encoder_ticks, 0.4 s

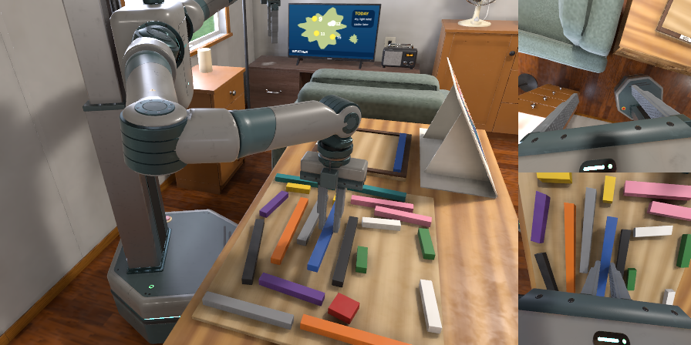R joints 64 84 -70 110 -95 85 -37, 464 -546 58, 0 0 -100, 89 -46 1, 21. L joints 106 68 -78 125 112 -108 62, 433 359 294, 0 0 -100, 0 -100 0, 128. Torso joints 581. Base. Camera 276 -1203 595, 5 86 -51, 100 -7 -3
2771,3001,1250,3299,964,3010,1632,21,3259,2817,1160,3470,3317,818,2749,128,581,0,0,2048

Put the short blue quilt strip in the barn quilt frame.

2850,2927,1278,3320,988,3121,1907,18,3258,2817,1160,3471,3316,819,2749,128,582,0,0,2048
